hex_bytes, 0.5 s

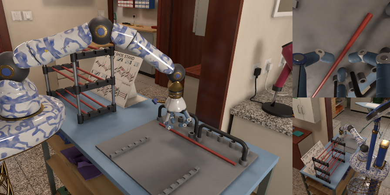R 139 514 873, 6 100 5, 73 -8 67, 31, tips 0 -24 132, 20 11 133, -20 12 133. Base. Camera 1366, 1 40 92, 100 -2 0

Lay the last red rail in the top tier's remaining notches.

8058238987EF7FB800C78800800800800800800800800800800800800
